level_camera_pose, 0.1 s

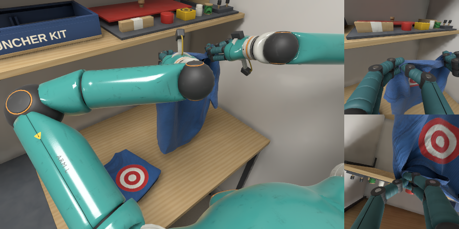R 141 263 648, -48 34 81, -75 31 -58, 0, tips 0 6 141, 12 9 144, -12 9 145. L 8 260 562, -18 24 95, 98 1 18, 0, tips 0 5 146, 12 -2 146, -12 -6 147. Base. Camera 738, 2 65 76, 100 -3 0
R535566412452534581425531442000t500500500i500500500m500500500 L502565391482524595598501518000t500500500i500500500m500500500 B500500500

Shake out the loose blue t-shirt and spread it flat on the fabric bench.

R536566413453534581424532443000t500521485i500483491m500478488 L502565391482524595598500518000t500468478i500522487m500525486
